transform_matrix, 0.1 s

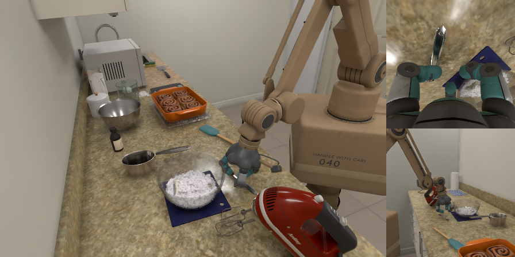R 435 -371 45, 13 -22 -97, 65 -72 24, 36, tips 0 -28 109, 25 14 109, -25 14 109. Camera 991 -296 559, -80 -31 -51, -32 95 -6
matrix: 0.749 0.650 0.126 0.435 0.661 -0.719 -0.216 -0.371 -0.049 0.245 -0.968 0.045; gripper: 0.036; thumb: 0.000 -0.028 0.109; index: 0.025 0.014 0.109; middle: -0.025 0.014 0.109

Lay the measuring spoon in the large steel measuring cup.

matrix: 0.696 0.717 0.044 0.431 0.716 -0.687 -0.125 -0.361 -0.059 0.118 -0.991 0.043; index: 0.024 0.014 0.110; middle: -0.025 0.014 0.110
